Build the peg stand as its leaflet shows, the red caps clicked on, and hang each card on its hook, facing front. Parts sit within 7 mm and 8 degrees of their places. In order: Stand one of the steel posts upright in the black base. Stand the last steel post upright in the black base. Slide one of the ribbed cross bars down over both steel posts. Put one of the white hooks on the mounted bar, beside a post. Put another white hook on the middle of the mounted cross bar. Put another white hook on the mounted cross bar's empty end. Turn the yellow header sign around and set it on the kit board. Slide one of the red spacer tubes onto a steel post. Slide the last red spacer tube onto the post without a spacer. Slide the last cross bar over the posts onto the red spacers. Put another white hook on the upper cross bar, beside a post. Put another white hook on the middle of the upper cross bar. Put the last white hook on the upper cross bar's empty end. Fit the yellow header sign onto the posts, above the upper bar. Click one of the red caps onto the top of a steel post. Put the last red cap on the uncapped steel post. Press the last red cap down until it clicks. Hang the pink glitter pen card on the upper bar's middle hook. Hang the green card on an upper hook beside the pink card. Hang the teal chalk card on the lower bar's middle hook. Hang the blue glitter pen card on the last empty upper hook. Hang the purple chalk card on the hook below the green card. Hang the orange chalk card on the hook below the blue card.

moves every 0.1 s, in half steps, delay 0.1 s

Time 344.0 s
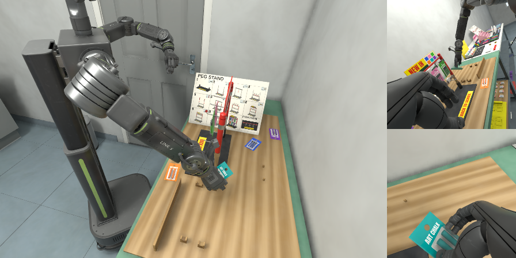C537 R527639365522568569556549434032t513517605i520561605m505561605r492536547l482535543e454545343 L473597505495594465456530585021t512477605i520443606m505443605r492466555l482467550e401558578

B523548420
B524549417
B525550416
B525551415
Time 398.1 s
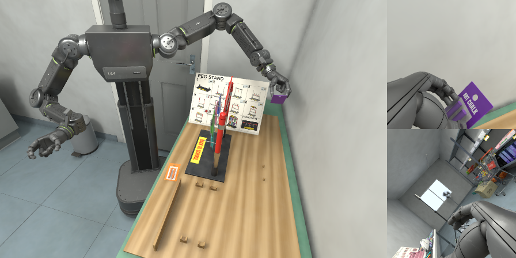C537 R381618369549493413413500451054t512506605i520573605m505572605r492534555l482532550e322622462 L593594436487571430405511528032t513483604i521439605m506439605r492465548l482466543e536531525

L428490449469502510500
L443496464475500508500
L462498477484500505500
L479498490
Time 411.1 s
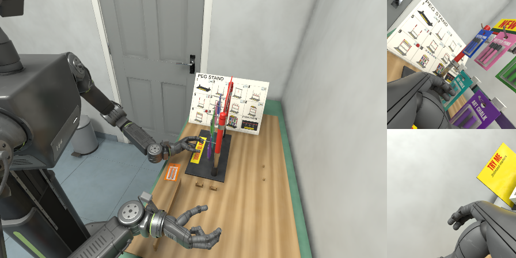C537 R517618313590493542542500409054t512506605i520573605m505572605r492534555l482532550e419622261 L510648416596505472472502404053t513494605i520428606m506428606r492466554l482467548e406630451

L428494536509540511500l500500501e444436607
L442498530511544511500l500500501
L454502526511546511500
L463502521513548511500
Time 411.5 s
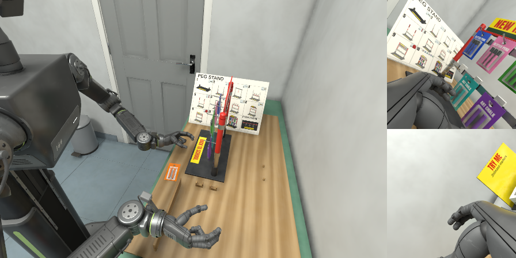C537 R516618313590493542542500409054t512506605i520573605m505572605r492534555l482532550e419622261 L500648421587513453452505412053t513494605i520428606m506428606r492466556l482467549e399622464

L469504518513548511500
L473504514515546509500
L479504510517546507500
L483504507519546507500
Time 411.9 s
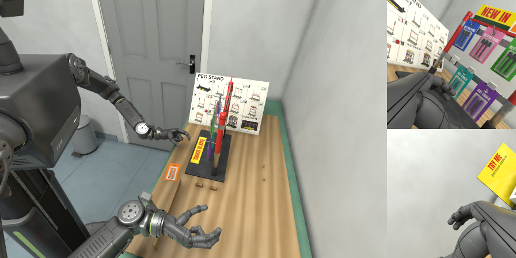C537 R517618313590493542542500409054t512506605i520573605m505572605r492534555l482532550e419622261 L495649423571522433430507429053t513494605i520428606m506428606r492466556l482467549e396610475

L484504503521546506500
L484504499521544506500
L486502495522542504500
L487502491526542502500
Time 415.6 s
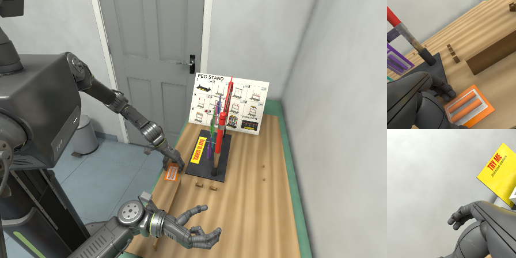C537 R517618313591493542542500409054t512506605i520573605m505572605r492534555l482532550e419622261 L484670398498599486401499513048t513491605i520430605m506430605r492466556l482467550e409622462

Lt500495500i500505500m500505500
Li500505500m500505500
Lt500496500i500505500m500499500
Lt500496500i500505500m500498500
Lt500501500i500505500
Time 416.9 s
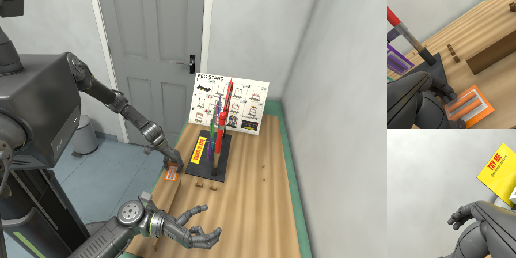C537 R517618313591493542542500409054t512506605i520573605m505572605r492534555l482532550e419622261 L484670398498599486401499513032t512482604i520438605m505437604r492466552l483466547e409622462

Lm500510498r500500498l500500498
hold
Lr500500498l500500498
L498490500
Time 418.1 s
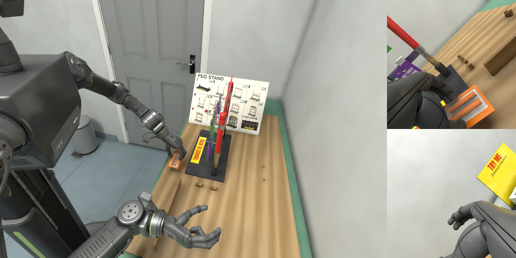C537 R517618313590493542542500409054t512506605i520573605m505572605r492534555l482532550e419622261 L489657409513599498407513534032t513482604i520438605m505438605r491465547l482465543e409611472

L525474562520534472500
L523476562520534470500
L523478560520532470500
L521482559520532468500
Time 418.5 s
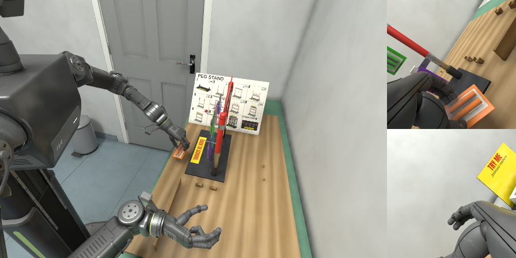C537 R517618313590493542542500409054t512506605i520573605m505572605r492534555l482532550e419622261 L494652420530595506419522554032t514482604i519438605m505438605r491465547l482465543e407602479

L520484555518532469500
L520486555518532469500
L520486553518532469500t501476493r500499500
L518490551518530467500
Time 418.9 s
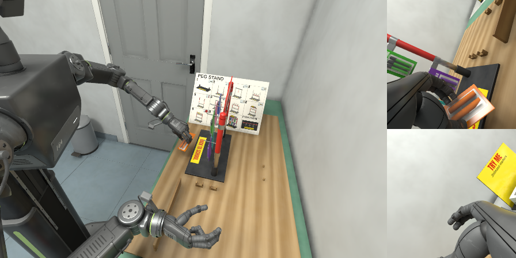C537 R517618313590493542542500409054t512506605i520573605m505572605r492534555l482532550e419622261 L498650428546588508433528569032t514482604i519438605m505438605r491465547l482465543e405596482

L518490549518530467500
L516492547518530467500
L517492545517528465500
L517494543517528465500
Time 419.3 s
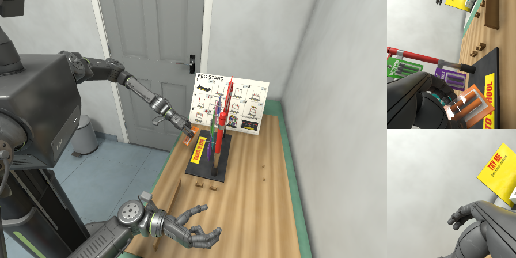C537 R517618313590493542542500409054t512506605i520573605m505572605r492534555l482532550e419622261 L502648438566575507456532584032t513482604i519438605m505438605r491464547l482465543e404590485

L515496541517528465500
L515496539517528465500
L515498537517526465500
L517498535517526463500
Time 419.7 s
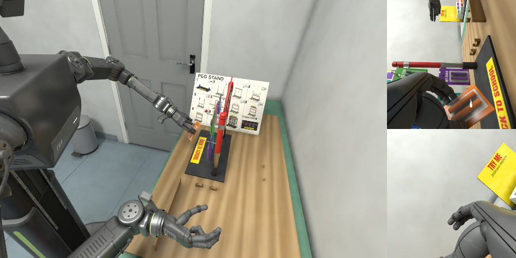C537 R517618313590493542542500409054t512506605i520573605m505572605r492534555l482532550e419622261 L506647444581559501477530593032t513482604i519438605m505438605r491464547l482465543e404590485

L517498535517526463500
L519500533517526463500
L518500529517524463500
L520500527517524463500
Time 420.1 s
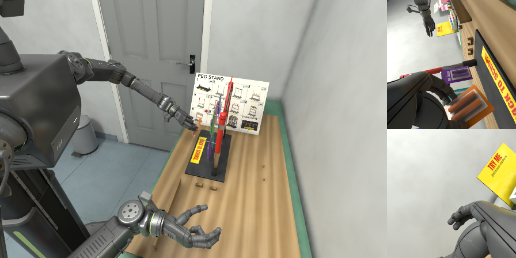C537 R517618313590493542542500409054t512506605i520573605m505572605r492534555l482532550e419622261 L509646450590542494495524597032t513482604i519438605m505438605r491464547l482465543e406592484

L522500524519522462500
L524502520519522462500
L525504516519522462500
L527506510518520467500
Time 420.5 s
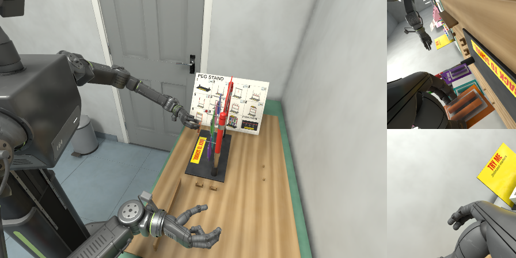C537 R517618313591493542542500409054t512506605i520573605m505572605r492534555l482532550e419622261 L513646453596522484513513598032t513482604i519438605m505438605r491464547l482465543e411597481

L528506504516518471500
L530506498512512479500
L534504493507506487500
L529504492t501476493
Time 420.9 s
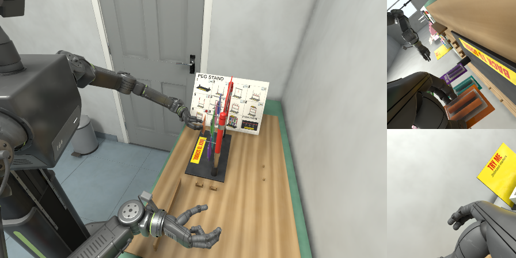C537 R517618313591493542542500409054t512506605i520573605m505572605r492534555l482532550e419622261 L518647454597508476524501597032t513482604i519438605m505438605r491464547l482465543e419602475

hold
hold
L500498498
hold
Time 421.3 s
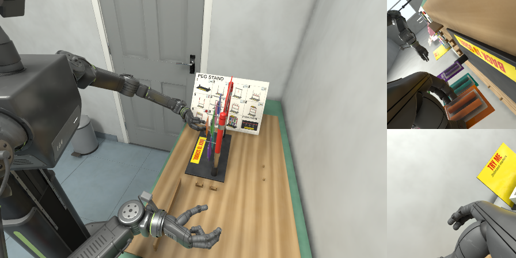C537 R517618313591493542542500409054t512506605i520573605m505572605r492534555l482532550e419622261 L521648453597507475525500597032t512482604i519438605m505438605r491464547l482465543e423604472

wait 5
L498498498
hold
hold
L500498498500502500500
L504496498
L508496497498502500500
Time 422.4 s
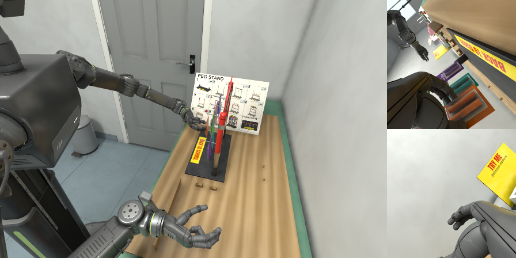C537 R517618313591493542542500409054t512506605i520573605m505572605r492534555l482532550e419622261 L522647453597507475525500597032t512482604i519438605m505438605r491464547l482465543e424604472

L510496497498502500500
L510498495
L510498495
L512500495
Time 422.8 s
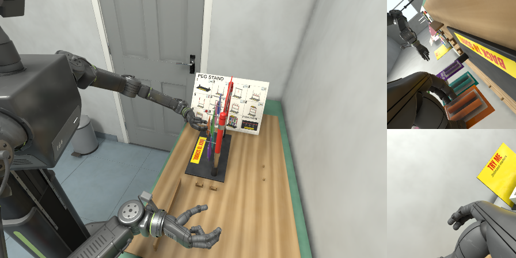C537 R517618313591493542542500409054t512506605i520573605m505572605r492534555l482532550e419622261 L524647453596507474526501597032t512482604i519438605m505438605r491464547l482465543e427604470

L512500495
L512500495
L512500495
L512500495
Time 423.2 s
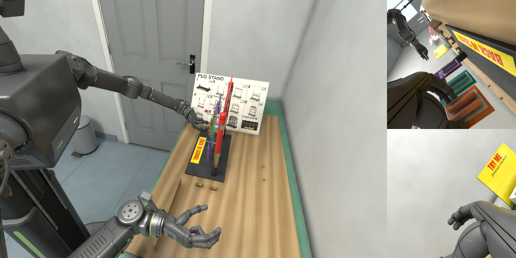C537 R517618313591493542542500409054t512506605i520573605m505572605r492534555l482532550e419622261 L526648452596507474526501597032t512482604i519438605m505438605r491464547l482465543e429605468

L510502495
L510502495500500500500
L510500495
L512500495
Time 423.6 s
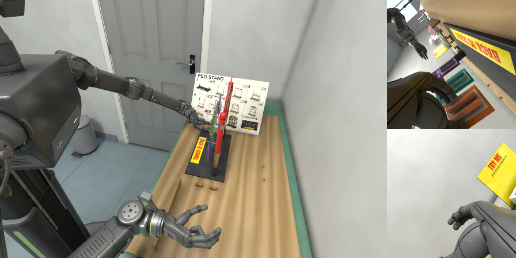C537 R517618313591493542542500409054t512506605i520573605m505572605r492534555l482532550e419622261 L528648451596507474526501596032t512482604i519438605m505438605r491464547l482465543e432605466

L512500495
L512500495
L510500495
L508500495
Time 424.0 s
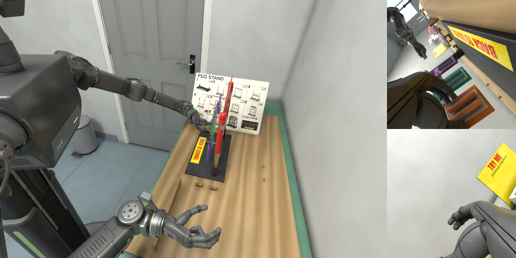C537 R517618313591493542542500409054t512506605i520573605m505572605r492534555l482532550e419622261 L530648451596507474526501596032t512482604i519438605m505438605r491464547l482465543e435605463

L506502496
L504502498
hold
hold
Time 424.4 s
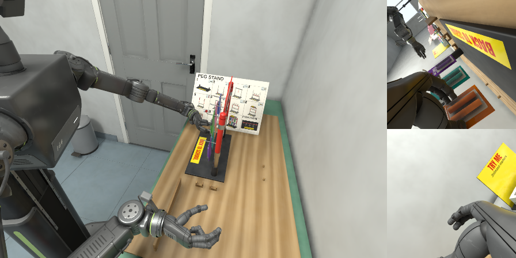C537 R517618313591493542542500409054t512506605i520573605m505572605r492534555l482532550e419622261 L532649450596507474526501596032t512482604i519438605m505438605r491464547l482465543e438606460

hold
Lt502482496i499512498m500507498
Lt500494499i500504499m500503499
Lt500501500i500499500m500499500
Li500498500
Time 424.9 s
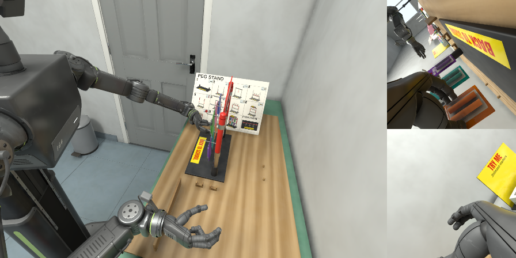C537 R517618313590493542542500409054t512506605i520573605m505572605r492534555l482532550e419622261 L532649450596507474526501596034t512484604i520438605m505437605r491464547l482465543e438606460

Lt500501500i500498500m500498500
Lt500501500i500498500m500498500
Lt500506500i500495500m500494500r500501501l500500501
Lt500506500i500494500m500494500r500500503l501502502
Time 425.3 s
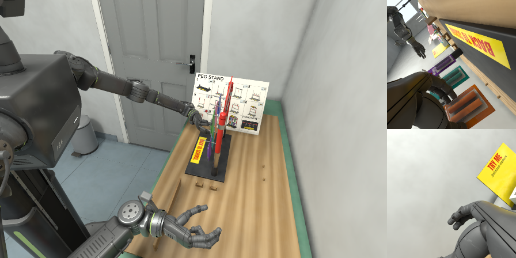C537 R517618313591493542542500409054t512506605i520573605m505572605r492534555l482532550e419622261 L532649450596507474526501596038t512486604i520435605m505435605r491464547l482465543e438606460

Li500497500m500497500r500501504l500502504
Lt500501500r500503504l500501503
L496498500t500502500i500498500m500499500r500502503l500500502
L484498503t501503500i500497500m500497500r500501503l501500501
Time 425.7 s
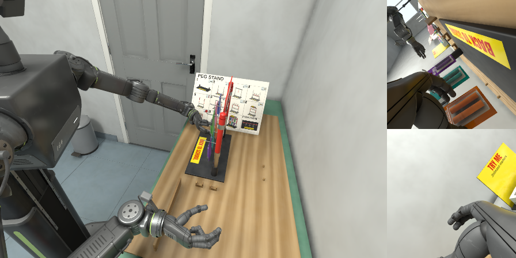C537 R517618313591493542542500409054t512506605i520573605m505572605r492534555l482532550e419622261 L532649450596507474526501596048t512491604i520431605m505430605r492466552l482467547e438606460

L467496509i500497500l501500501
L443492514r500500502l500500501
L425484512t500501500l500500501
L413472485498502498500r500500501l500500501
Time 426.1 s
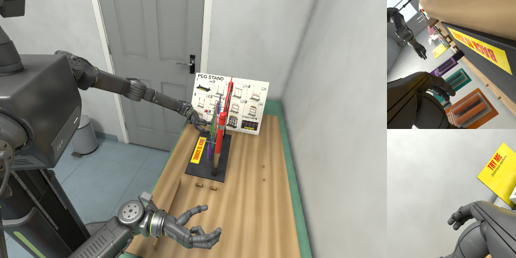C537 R517619313590493542542500409054t512506605i520573605m505572605r492534555l482532550e419622261 L528649452596507474526501597053t513493605i520428605m505428605r492467554l482467548e432605466

L412462449r500500501l500500501
L421458412498504498500l500500501
L435460389l500500501
L446466376
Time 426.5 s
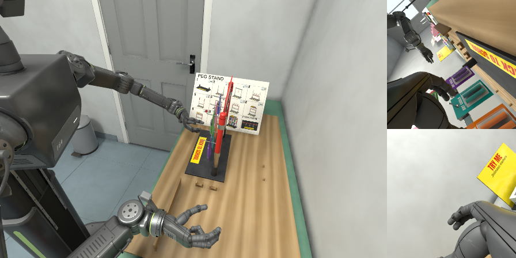C537 R516618313590493542542500409054t512506605i520573605m505572605r492534555l482532550e419622261 L512643443596507474526502596054t513494605i520428605m505428605r492467555l482467549e411601479

L452472373l501500501
L452478373
L453480379
L454482391502500500500
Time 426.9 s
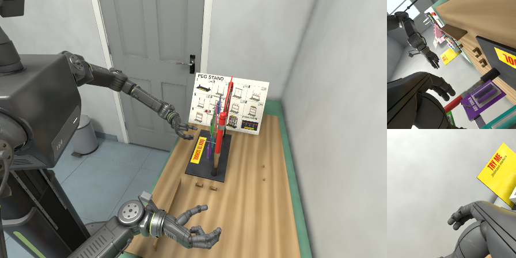C537 R517618313590493542542500409054t512506605i520573605m505572605r492534555l482532550e419622261 L506639425596507473527502596054t513494605i520428605m505428605r492467555l482467550e407601480

L459486409
L467488430
L474490450
L484494471
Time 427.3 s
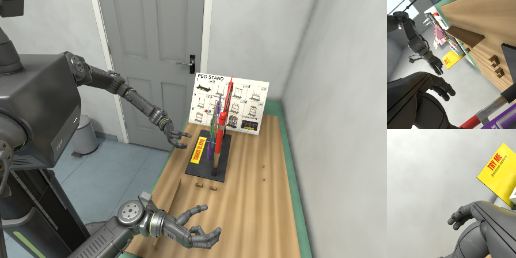C537 R516618313591493542542500409054t512506605i520573605m505572605r492534555l482532550e419622261 L499637408596507474526501597054t513494605i520428605m505428605r492467555l482467550e404604478

L491496487
hold
hold
hold
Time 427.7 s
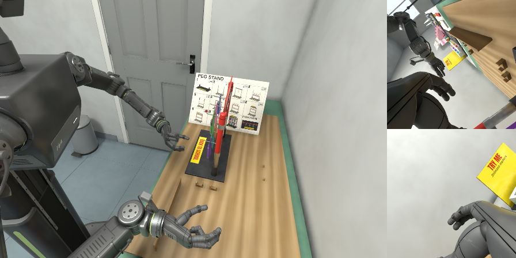C537 R517618313590493542542500409054t512506605i520573605m505572605r492534555l482532550e419622261 L497636405596507474526501596054t513494605i520428605m505428605r492467555l482467550e403605478

hold
hold
hold
hold
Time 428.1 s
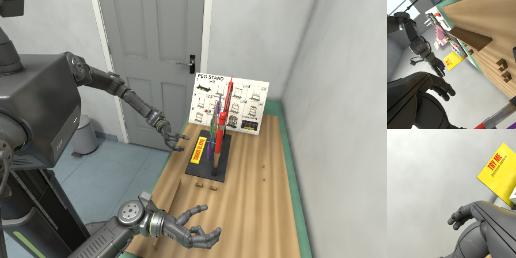C537 R517618313590493542542500409054t512506605i520573605m505572605r492534555l482532550e419622261 L497636405596507473527501596054t513494605i520428605m505428605r492467555l482467550e403605478

hold
hold
hold
hold
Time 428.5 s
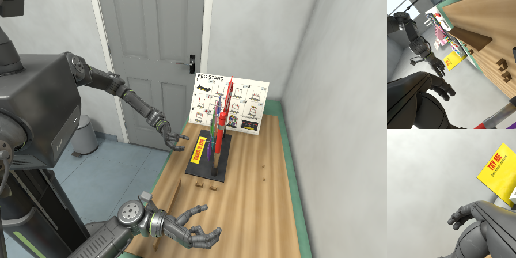C537 R517618313591493542542500409054t512506605i520573605m505572605r492534555l482532550e419622261 L497636405596507473527501596054t513494605i520428605m505428605r492467555l482467550e403605478

done
